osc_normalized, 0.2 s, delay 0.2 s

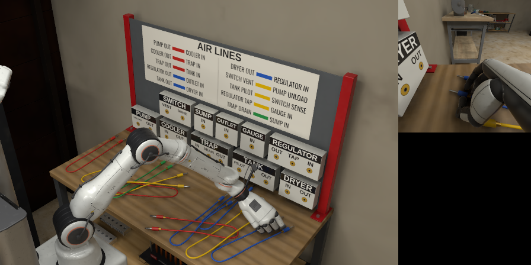R 711 -418 1, 51 -18 -84, -33 -95 0, 11, tips 24 43 155, 25 90 157, 9 61 104, -14 57 94, -31 56 84. Base. Camera -509 -989 1251, 66 53 -53, 62 -78 0

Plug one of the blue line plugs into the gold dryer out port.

[0.000, 0.000, 0.000, 0.000, 0.000, 0.000, 0.82, 0.000, 0.000, 0.000, 0.000, 0.000, 0.000, 0.000, 0.000, 0.000, 0.000, 0.000, 0.000, 0.000, 0.000, 0.000, 0.000, 0.000, 0.000]
